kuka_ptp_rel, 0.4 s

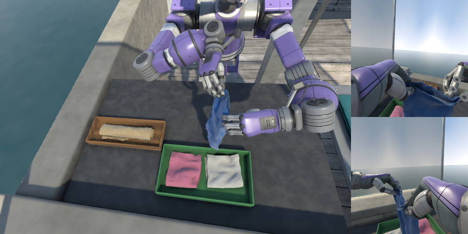R joints 109 26 -64 137 22 -114 116, 498 -12 1142, 60 40 -69, 77 -52 38, 0, tips 12 38 125, 21 49 125, 5 52 127, -12 47 122. L joints 103 19 -34 59 108 -81 -12, 599 13 1140, -37 -65 -67, -59 72 -37, 0, tips 17 -47 121, 22 -59 126, 4 -57 124, -13 -53 122. Torso joints 394. Base. Camera 910 -54 1647, -51 -17 -85, -15 98 -11

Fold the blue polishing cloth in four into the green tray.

R: PTP_REL {A1 -0.34, A2 -0.04, A3 -0.34, A4 -0.01, A5 -0.36, A6 0.11, A7 0.18}
L: PTP_REL {A1 -6.23, A2 9.32, A3 0.51, A4 16.55, A5 -2.28, A6 8.31, A7 10.56}
L: GRIP(0.1)
SET_torso({t1 1.9})
